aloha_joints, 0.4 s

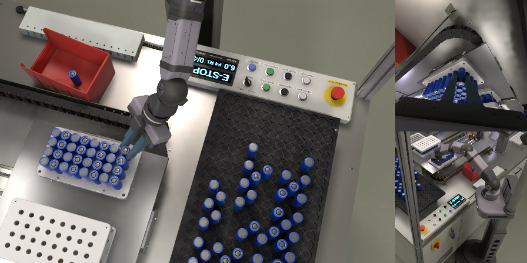R joints 43 52 74 139 -38 -103, 442 -505 1025, -1 -55 -83, 100 0 -1, 25. Torso joints 930. Camera 833 -504 2141, -29 16 -94, 49 87 0
[0.746, 0.907, 1.284, 2.417, -0.667, -1.803, 0.20, 0.930]

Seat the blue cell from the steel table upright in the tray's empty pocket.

[0.747, 0.908, 1.290, 2.412, -0.661, -1.797, 0.29, 0.930]
